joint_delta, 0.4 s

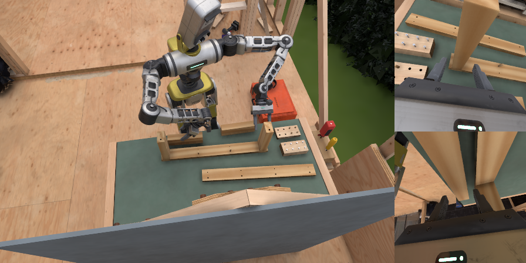R joints 99 24 -118 113 99 -101 15, 318 -188 108, -20 -58 -79, 94 -33 0, 60. L joints 90 71 -112 127 26 -40 70, 479 221 139, 74 -26 -61, -33 -94 0, 62. Torso joints 471. Base. Camera 1036 -355 1317, -49 17 -85, 39 92 -4

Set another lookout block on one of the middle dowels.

R490497495494490507500500 L500502500501501501499500 B500500500
